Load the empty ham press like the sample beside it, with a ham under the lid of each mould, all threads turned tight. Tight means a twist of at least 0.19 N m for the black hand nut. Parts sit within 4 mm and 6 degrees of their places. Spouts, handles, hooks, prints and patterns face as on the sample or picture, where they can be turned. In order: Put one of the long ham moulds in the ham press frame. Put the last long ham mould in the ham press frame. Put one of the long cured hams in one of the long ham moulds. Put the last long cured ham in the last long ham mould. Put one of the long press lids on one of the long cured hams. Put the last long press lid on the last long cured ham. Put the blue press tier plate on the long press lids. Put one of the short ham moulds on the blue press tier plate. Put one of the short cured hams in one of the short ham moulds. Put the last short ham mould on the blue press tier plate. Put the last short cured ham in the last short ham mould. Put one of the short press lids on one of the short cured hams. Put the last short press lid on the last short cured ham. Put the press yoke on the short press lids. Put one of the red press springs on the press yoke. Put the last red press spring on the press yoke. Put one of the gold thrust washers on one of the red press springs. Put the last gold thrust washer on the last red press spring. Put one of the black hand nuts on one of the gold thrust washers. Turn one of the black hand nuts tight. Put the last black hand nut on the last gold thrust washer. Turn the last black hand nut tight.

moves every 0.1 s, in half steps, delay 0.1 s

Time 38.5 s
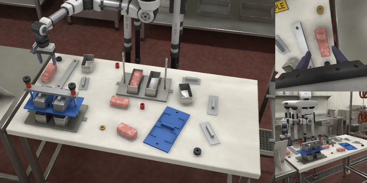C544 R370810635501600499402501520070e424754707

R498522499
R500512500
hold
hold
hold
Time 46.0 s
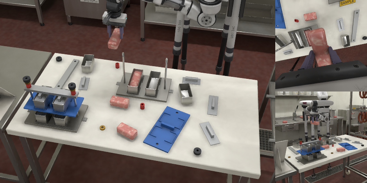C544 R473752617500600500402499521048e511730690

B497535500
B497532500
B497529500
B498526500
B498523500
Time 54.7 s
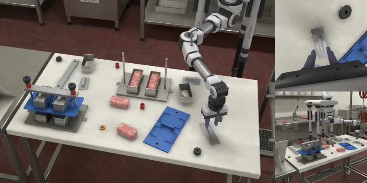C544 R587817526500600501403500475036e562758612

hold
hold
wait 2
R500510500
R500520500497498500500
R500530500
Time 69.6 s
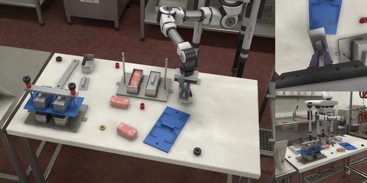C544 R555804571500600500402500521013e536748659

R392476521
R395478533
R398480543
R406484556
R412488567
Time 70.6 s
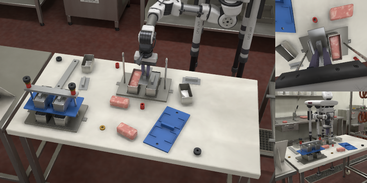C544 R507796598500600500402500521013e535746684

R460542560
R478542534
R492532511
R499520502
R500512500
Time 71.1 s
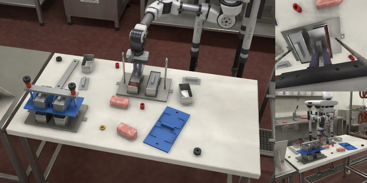C544 R498805611500600500402500521013e535751693

R500506500
R501504498
R501502498
R500502500
hold
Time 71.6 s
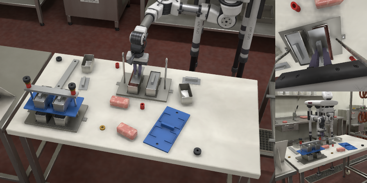C544 R498808611500600500402500521013e535752693

hold
hold
R494504501
R492510501501502498500
R489514502
R487514501
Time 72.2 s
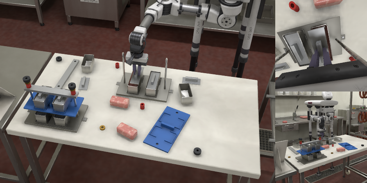C544 R497809611500600500402500522013e535753693

R492512501
R497510500
R499514502e499518502
R499518502e499520502
R500516500e500510503
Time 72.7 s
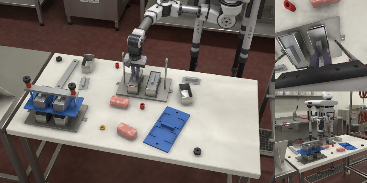C544 R496812611501600500402500522013e535755692

R500512500
hold
hold
R500500500500500500500
hold
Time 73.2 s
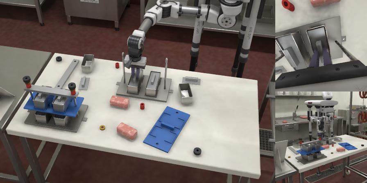C544 R495814611500600499402500522013e535757692

hold
hold
R500500500500500500512
hold
hold
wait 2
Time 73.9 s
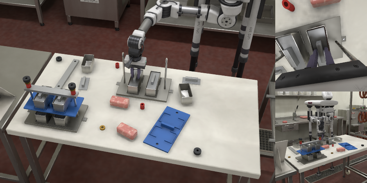C544 R495814611500600499402500522025e535757693

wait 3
R500488500503500500500
R503472500503498500500
R513456489500490500500
R526448477498482499500
R538452454500472500500
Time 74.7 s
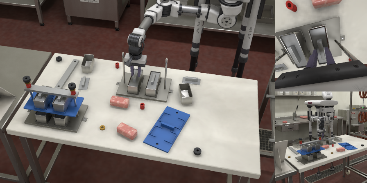C544 R496809610500600500402500519025e535754692

R548464433500464500509
R550480420500462500500
R547488418500462500500
R543496415501462498500
R542500414500462500500
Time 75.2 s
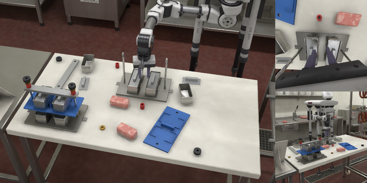C544 R508801594500600500401500489034e534750680

R541504412500462500500
R541506412500462500500
R539508412500462500500
R539510412500462500500
R539512412500462500500
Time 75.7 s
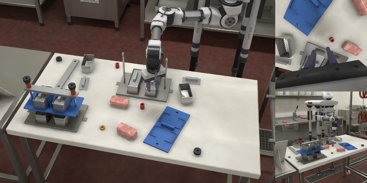C544 R519802571501600501410501456034e536751659

R540512413500462500500
R539514415498462499500
R537518414497462500500
R536524415499462502500
R537528418500462500500
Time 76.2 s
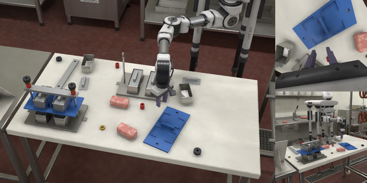C544 R529806549501600501431501428034e543753637

R531538433500466500500
R521546454499472502500
R509544477499484502500
R503532492
R501520498
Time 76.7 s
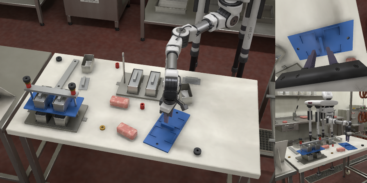C544 R536816534500600501452501412034e553758622

R500510500
R499504502
hold
hold
hold
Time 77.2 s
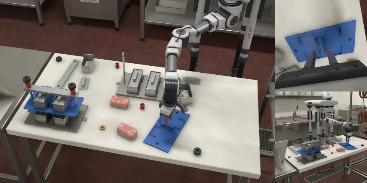C544 R536818534500600501452501412034e552759622

R501508498
R501518498498500499500
R498526499
R498526499498500499500
R500526500
R500524500
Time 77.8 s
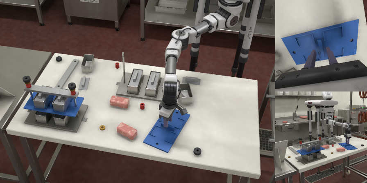C544 R536823534501600500452500412034e552762622

R500524500
R501522498
R500516500
R500508500
R500504500
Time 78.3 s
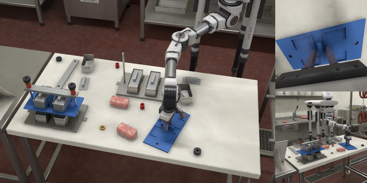C544 R536829533501600500452500412034e553765622

R500502500500500500466
hold
hold
hold
hold
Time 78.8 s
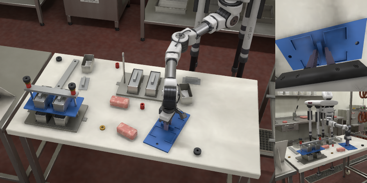C544 R536829534501600500452500412018e553765622

hold
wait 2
R500484500500502500500
R500464500500506500500
R498430503499516502500
R496404509499526502500
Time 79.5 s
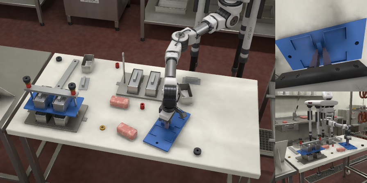C544 R536826534501600500450500413012e552763622

R493388520500534500500
R490388527501536498500
R486392537500536500500
R482398549500536500500
R478406561500536500500
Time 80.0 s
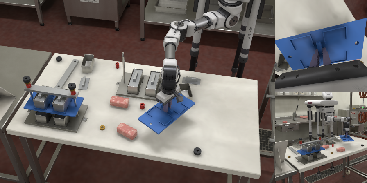C544 R534800539500600500428500431012e549750628

R474414570500536500500
R470422579500536500500
R468430585500536500500e474472575
R466438592500536500500e476476579
R464446595501536498500e481476582
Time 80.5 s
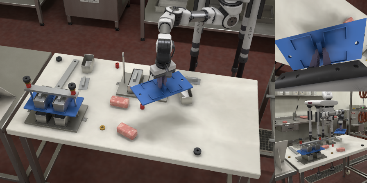C544 R527778558500600499409500458012e542739645

R462452598501536498500
R463456599500536500500
R462460601500536500500
R463462604500536500500
R463466604500536500500
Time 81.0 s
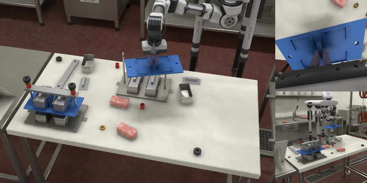C544 R517766583500600499401500489012e538733668

R463472599500534500500
R467490587501530498500
R474506570501524498500
R485520541500516500500
R494524515
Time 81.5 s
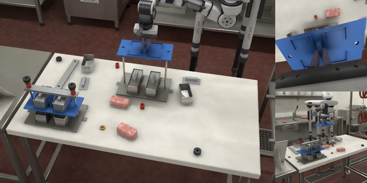C544 R508762607500600499402500518012e539731687

R500520500
R500512500
R500506500
hold
R501502498
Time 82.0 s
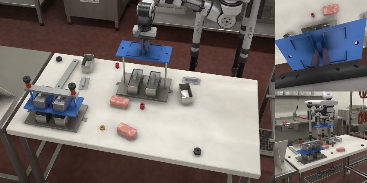C544 R508767609500600499402500521012e539733690

hold
hold
hold
R500512500
R502524501
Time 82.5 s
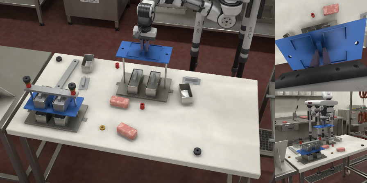C544 R508767609500600499402500521012e538733690

R502522501501500498500
R500512500
R500508500
R500510500
R500508500
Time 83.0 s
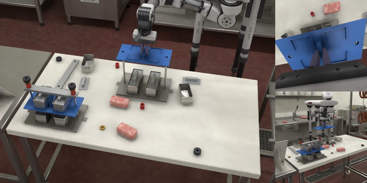C544 R508772609500600500402500521012e538736691

R500504500
hold
R502500501
hold
hold
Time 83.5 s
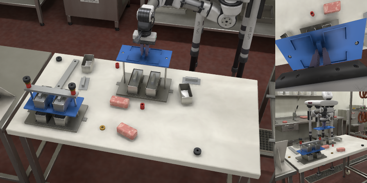C544 R508774609500600500402500521012e538736691

hold
R500502500
R500514500
R500526500
R500540500
R500552500
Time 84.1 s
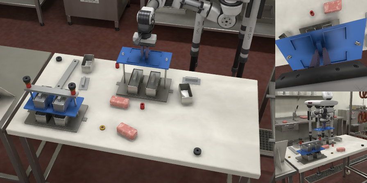C544 R508778609500600500402500521012e537738692

R502562501
R502566501
R500568503
R500566500
R500562500
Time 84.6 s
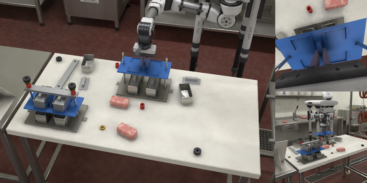C544 R508795609500600500402500521012e536746694

R502554501
R502544501
R500532500
R500520500
R500510500
